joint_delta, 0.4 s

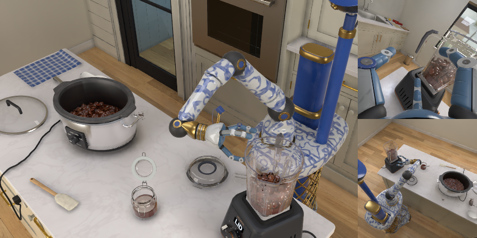R joints 39 35 39 91 56 108 -29, 432 121 1222, -45 89 -1, 89 45 0, 101, tips 0 -58 147, 50 29 147, -51 29 147. Torso joints 520. Camera 1230 708 2154, -49 -58 -64, -73 68 -6

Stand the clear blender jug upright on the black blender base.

done
